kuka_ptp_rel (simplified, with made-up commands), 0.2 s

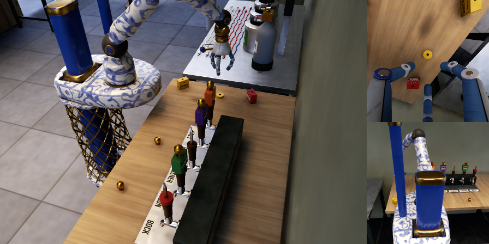R joints -5 37 32 100 -24 50 -43, 477 230 170, 0 1 -100, -1 100 1, 60, tips 0 -38 147, 32 19 147, -33 19 147. Torso joints 572. Base. Camera 766 -1020 941, -28 70 -66, 94 34 -4

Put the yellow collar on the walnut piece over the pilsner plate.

PTP_REL {A1 -1.90, A2 4.67, A3 -2.88, A4 1.18, A5 -3.02, A6 -5.73, A7 2.13}
GRIP(59.7)
